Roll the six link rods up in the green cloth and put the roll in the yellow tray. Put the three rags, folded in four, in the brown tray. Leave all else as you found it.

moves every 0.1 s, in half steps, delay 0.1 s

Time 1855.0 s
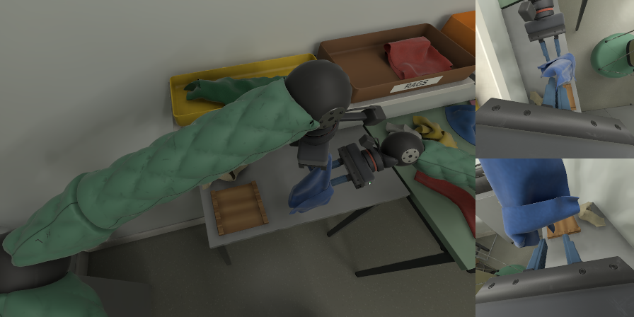C558 R553644320411542483480497598032e719645287 L542604314529595514478521405002e417591257

R478500492499500507497
R477500490
R474498491e481506516
R472498492500500500500e476502519
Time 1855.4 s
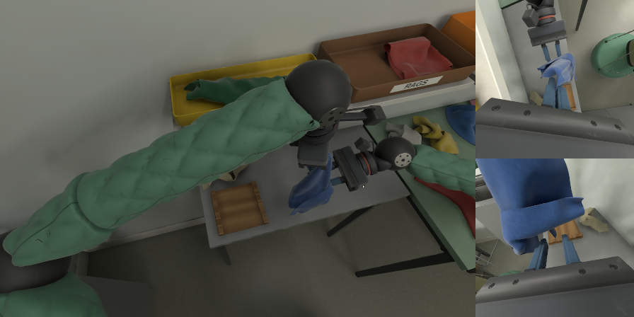C558 R549645318409538483480497598029e716647289 L542604314529595514478521405002e417591257

R472498492e476504519
R474498491
R474498491
R477496493
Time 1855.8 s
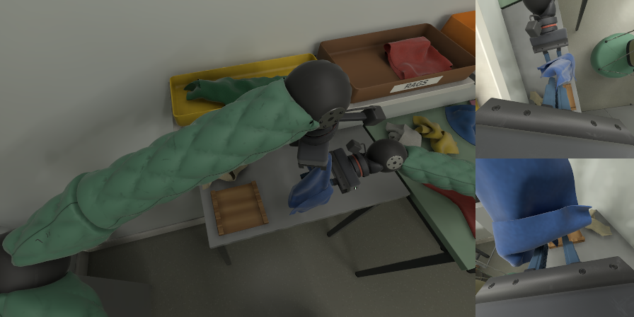C558 R544645317409538483480497598029e713647292 L542604314529595514478521405002e417591257

R481498494
hold
hold
R500496497
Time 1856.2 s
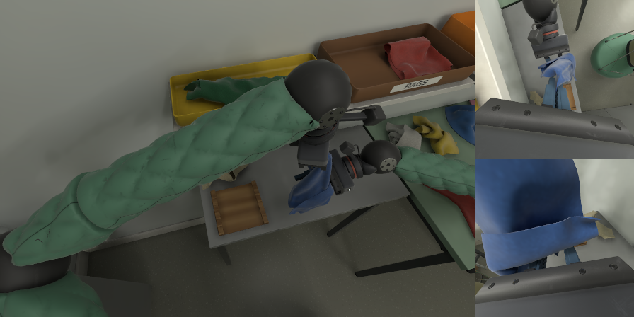C558 R541645316409538483480497598029e710647294 L542604314529595514478521405002e417591257

hold
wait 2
R504494498500500500493
R510492501500500500483
R510494501
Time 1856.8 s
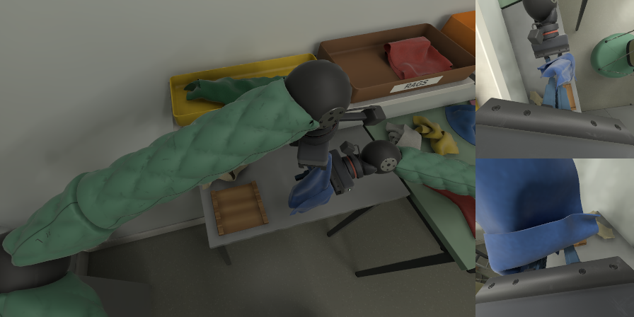C558 R541644316409538483480497598020e711647293 L542604314529595514478521405002e417591257

hold
hold
R500498497500500500494
hold
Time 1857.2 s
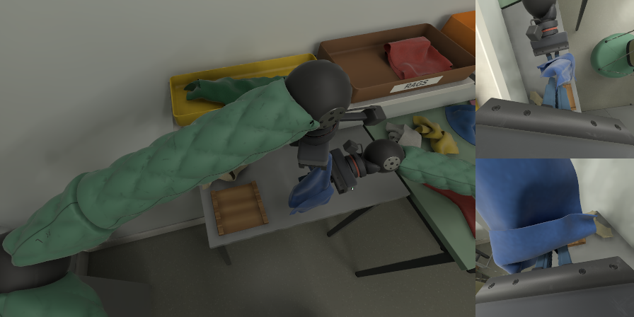C558 R543644317409538483480497598003e711647293 L542604314529595514478521405002e417591257

R500498497500500500505
R497496497500500500495
hold
hold
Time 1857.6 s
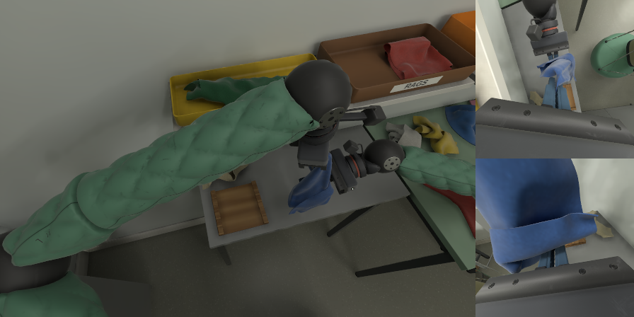C558 R543644317409537483480498598002e711647293 L542604314529595514478521405002e417591257

R500498497
hold
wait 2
R511496499502500494500 L497498497500496500500
R527494502504502490500 L495500496500492500500
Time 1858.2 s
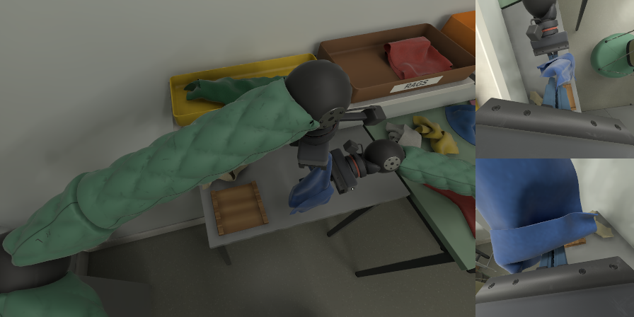C558 R543644317409537483480498598002e712647293 L542604314529595514478521405002e417591257

R540490506506502487500 L494502495500490500500
R543490505505502485500e525468490 L494502495500488500500
R547490507506504484500 L493504496500488500500
R550488506507504482500 L493504496500486500500
